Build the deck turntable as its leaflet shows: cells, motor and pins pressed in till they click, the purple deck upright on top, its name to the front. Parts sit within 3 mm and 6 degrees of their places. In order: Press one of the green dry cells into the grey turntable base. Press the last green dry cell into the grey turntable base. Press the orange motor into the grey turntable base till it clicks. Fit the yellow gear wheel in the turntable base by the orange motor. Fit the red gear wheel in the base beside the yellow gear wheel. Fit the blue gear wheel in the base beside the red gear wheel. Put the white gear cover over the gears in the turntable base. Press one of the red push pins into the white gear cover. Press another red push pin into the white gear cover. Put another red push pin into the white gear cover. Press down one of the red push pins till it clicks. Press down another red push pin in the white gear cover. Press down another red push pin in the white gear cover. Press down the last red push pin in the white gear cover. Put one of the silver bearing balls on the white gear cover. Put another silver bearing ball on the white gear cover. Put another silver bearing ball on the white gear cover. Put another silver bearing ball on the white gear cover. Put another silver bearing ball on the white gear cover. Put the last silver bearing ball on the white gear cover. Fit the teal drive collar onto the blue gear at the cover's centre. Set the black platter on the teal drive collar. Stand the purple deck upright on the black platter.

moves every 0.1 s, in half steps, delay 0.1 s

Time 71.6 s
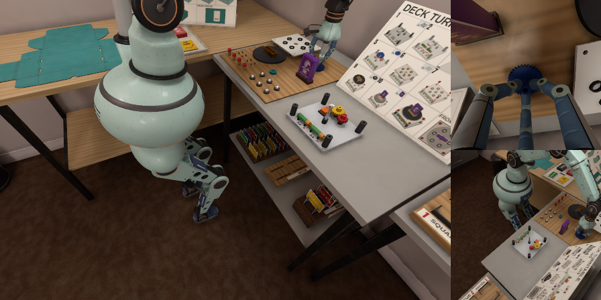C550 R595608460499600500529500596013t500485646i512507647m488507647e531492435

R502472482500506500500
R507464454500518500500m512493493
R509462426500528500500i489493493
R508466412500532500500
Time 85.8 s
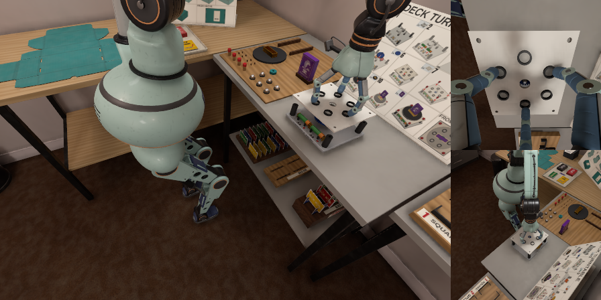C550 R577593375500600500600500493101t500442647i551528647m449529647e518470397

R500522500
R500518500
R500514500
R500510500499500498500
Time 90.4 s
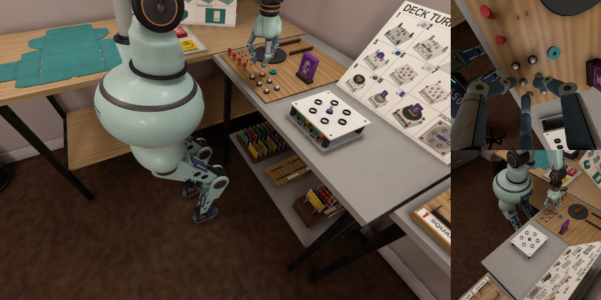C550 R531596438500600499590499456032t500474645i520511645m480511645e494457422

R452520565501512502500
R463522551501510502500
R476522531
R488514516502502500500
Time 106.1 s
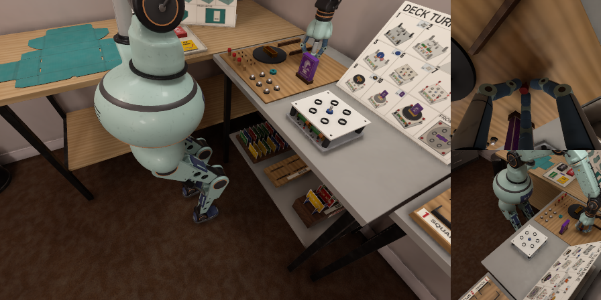C550 R588609465500600499568500427017t500484647i514508647m486509647e528490438

Rt500499499i496497500m499499499
Rt500502499i499500500m502498499
Rt500510496i491495495m511493495
Rt500516493i485492490m518489490
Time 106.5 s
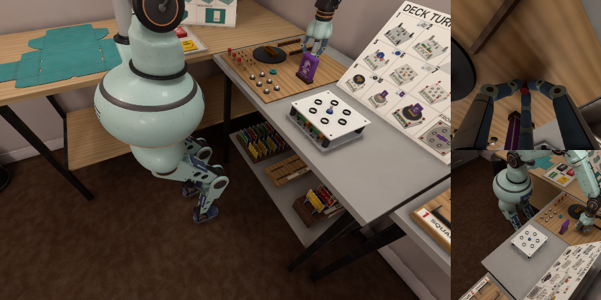C550 R588609465500600499568500427013t500485647i510506647m486509647e528490438

Ri484491489m519489489
Rt500514493m518488489
hold
hold
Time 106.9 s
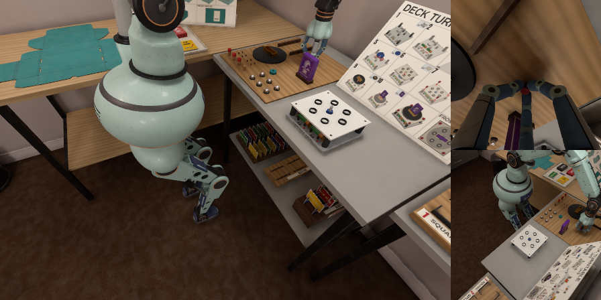C550 R588609465500600499568500427010t500487647i509505646m488509647e528490438

R494488499
R484476496
R459472492500498502500
R433474488499496504500
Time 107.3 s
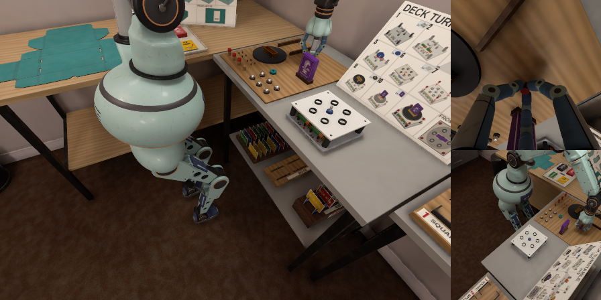C550 R586606465500600499569500427010t500487647i509505646m488509647e526487438

R413480486497496503500t500515492i484491489m518487488
R405486486497496503500t500517491i482489487m520486486
R401490485497494505500t500519490i480488486m523484484
R403494483496494507500t500519489i479488485m524484483
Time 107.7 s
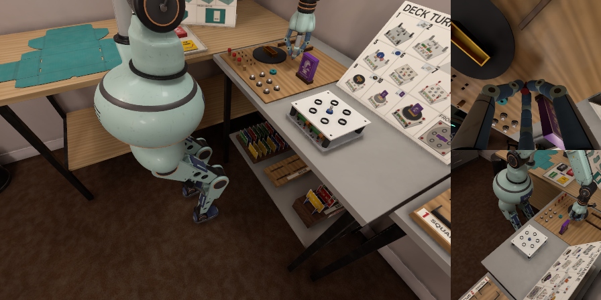C550 R566602462498600498571500430009t500487647i509505646m488508647e517476436

R401496483498494508500
R401498483499494506500
R401498483497494505500
R403500483497496505500t500517491i481490487m520485486
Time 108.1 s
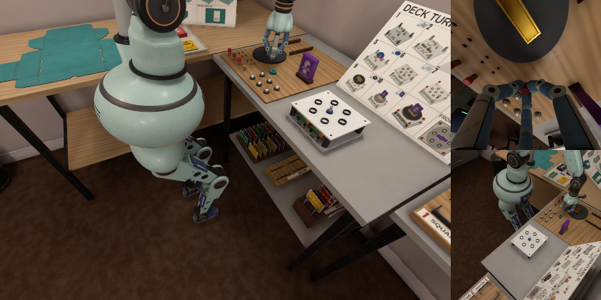C550 R544601458494600496574502433009t500488646i509505646m488509647e507468434

R407504484497496505500t500515492i484491489m518486487
R415506486497496505500t500514493i485492491m517487489
R435508489499496506500
R457510492t500516492i483490489m519486487
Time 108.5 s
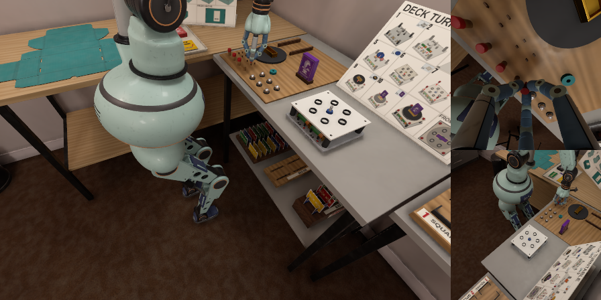C550 R524602455491599494576502435010t500487647i509505646m488508647e499462434

R479508495t500514492i485491490m517487488
Rt500514493m517487489
R500500500
hold
hold
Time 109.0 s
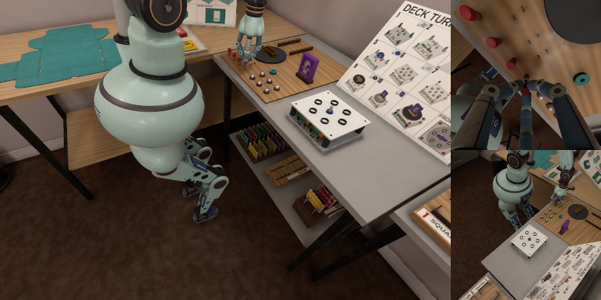C550 R520603454490599494577504436010t500487647i509505646m488508647e498462434

R500502500498498500500
R498506501
R498508501
R500508500
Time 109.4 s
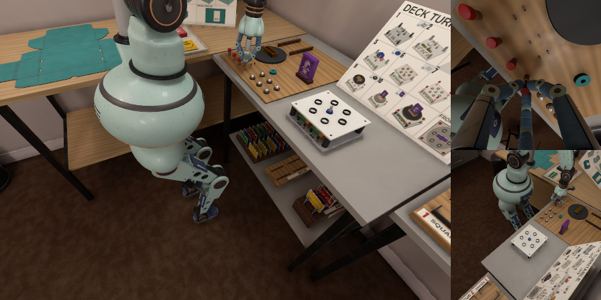C550 R520604454490599493577503437010t500487647i509505646m488508647e499462434

R500506500
R500506500
R500508500
R500508500
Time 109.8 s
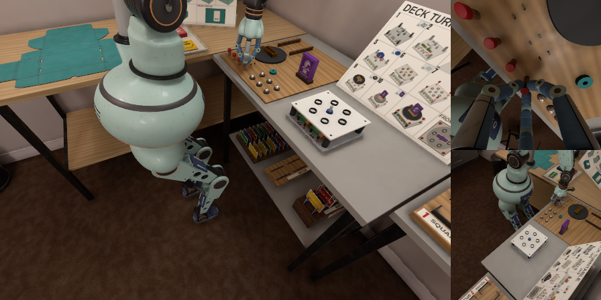C550 R520605454490599493577503437010t500487647i509505646m488508647e500463435

hold
hold
Ri485492491m516486489
hold
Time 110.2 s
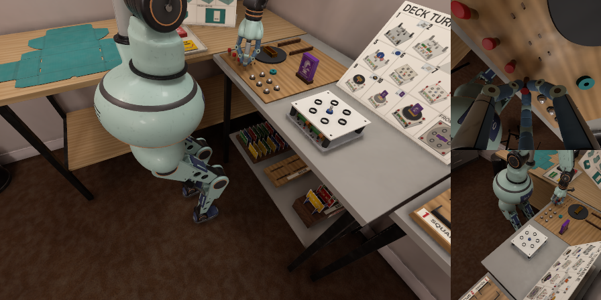C550 R520606454490599493577503437010t500487647i509505646m488508647e500464436

R500502500
R500506500
R500510500
R500508500
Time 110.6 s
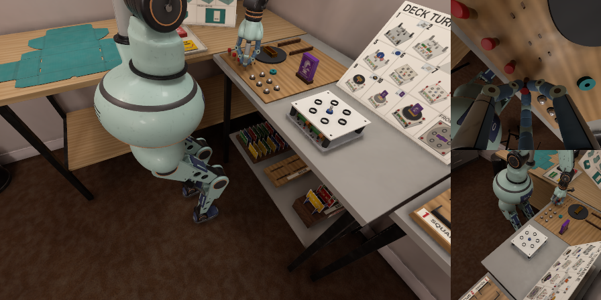C550 R520607454490599493577503437010t500487647i509505646m488508647e501464436

R500506500
R500504500
hold
hold
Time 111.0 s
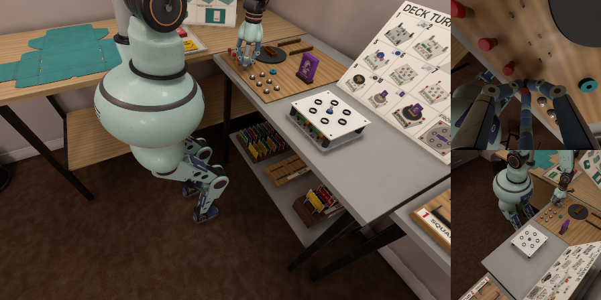C550 R520608454490599493577503437010t500487647i509505646m488508647e502465437

Rt499511494i489494493m513490492
Rt500504498i496498498m505496498
Rt500499500i501501500m499500500
Rt500497500i503502500m497501500
Rt500495500i504502500m496502500
Rt500495499i506503500m496502499
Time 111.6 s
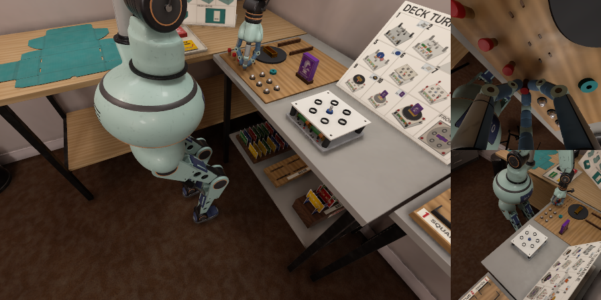C550 R520608454490599493577503437014t500485647i511506646m486509647e502465437

Rm498501499
Rt500499500
Rm500499500
R499498498503500495500
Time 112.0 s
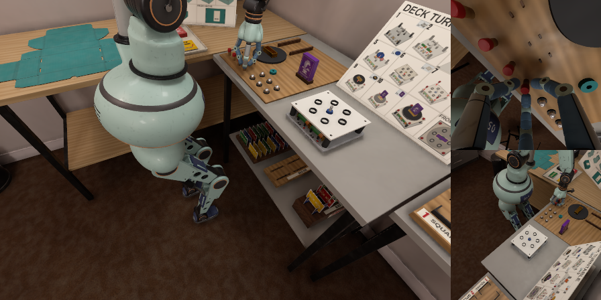C550 R520608454490599493577503437023t500480646i516509646m483511646e502465437

R497496497507500489500
R497494497507500487500
R497496497507500489500
R499498498506500493500
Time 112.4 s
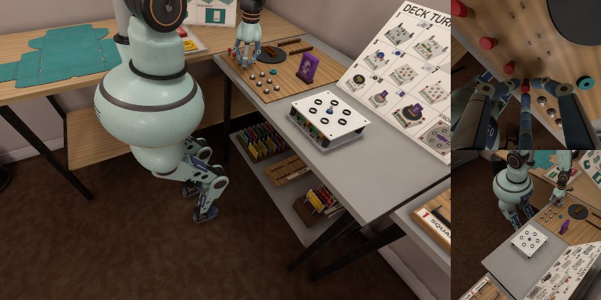C550 R520608454497600497577500437023t500480647i517510646m483510646e500463435

hold
hold
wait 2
R498500500
hold
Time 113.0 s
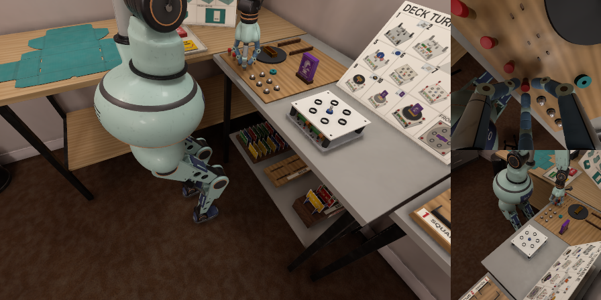C550 R520607453500600499577500437023t500480647i517510646m483510646e499462435

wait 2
Rt500505500i496498500m504498500
hold
Rt500505500m504498500
Rt500505500i496498500m504498500
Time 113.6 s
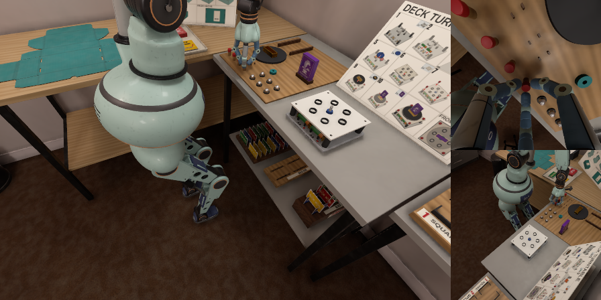C550 R520607453500600499577500437017t500484647i514508646m485508647e499462435

Rt500505500i496498500m504498500
Rt500501499i499499499m502499499
R500500500t500508495i491494494m510494494
Rt500515491i482489488m519489488
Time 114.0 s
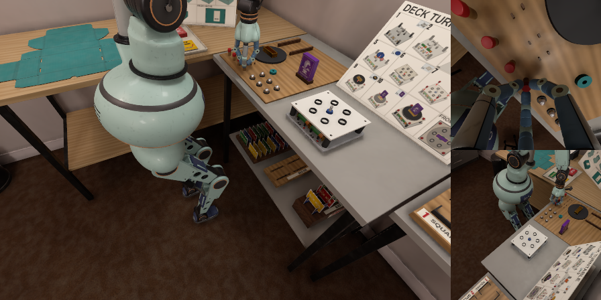C550 R520607453500600499577500437013t500487647i513508647m487508647e498462435

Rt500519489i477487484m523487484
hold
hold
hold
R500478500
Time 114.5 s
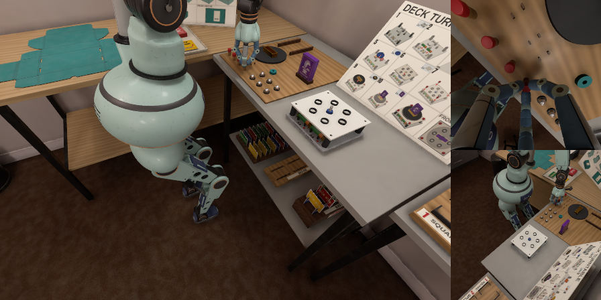C550 R520607453500600499577500437010t500488646i512507646m489507646e498462435

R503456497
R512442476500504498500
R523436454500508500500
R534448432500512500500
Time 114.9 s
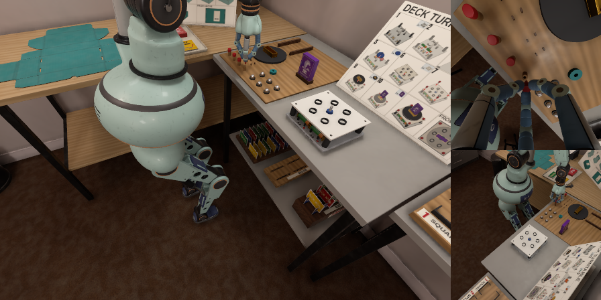C550 R521599451500600499577499436009t500488646i512507646m489507646e492457428

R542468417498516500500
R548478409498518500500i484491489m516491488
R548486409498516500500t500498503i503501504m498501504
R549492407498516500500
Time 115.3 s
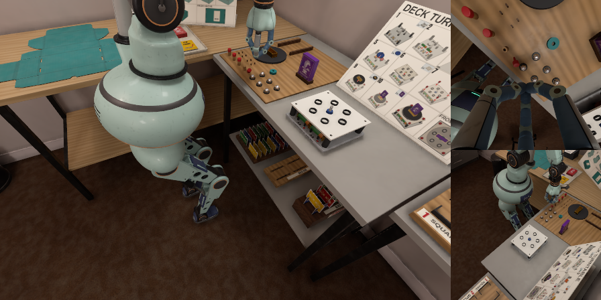C550 R529590434500600500569500427000t500494643i505504642m494503643e487453418

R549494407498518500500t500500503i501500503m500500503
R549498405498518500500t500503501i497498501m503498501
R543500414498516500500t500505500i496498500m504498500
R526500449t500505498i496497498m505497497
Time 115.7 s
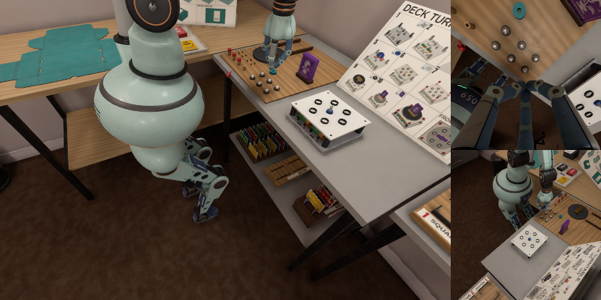C550 R539589414500600500559500419001t500492647i508504647m492504647e491454413

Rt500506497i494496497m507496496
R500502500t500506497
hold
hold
